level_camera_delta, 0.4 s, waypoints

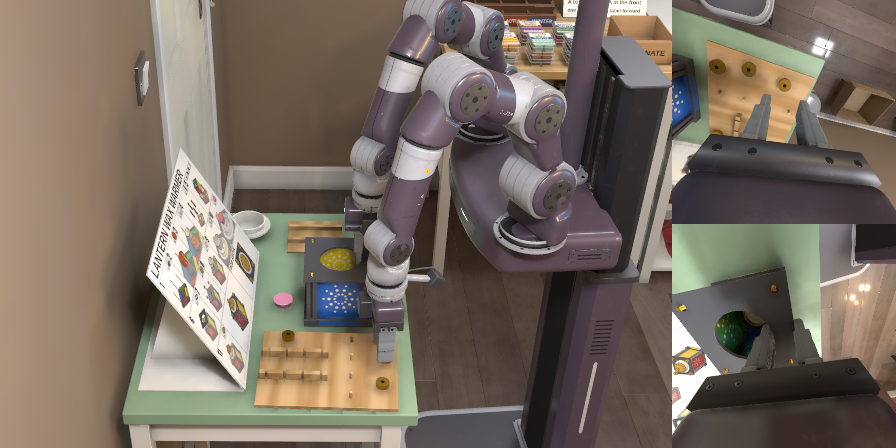R 79 1088 1495, 0 100 1, 100 0 0, 29. L 97 1108 1254, 0 100 0, 11 0 -99, 37. Base. Camera 1213, 1 56 83, 100 -1 0

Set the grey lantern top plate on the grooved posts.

R500506501499500500490 L500499500500501500500 B500500501
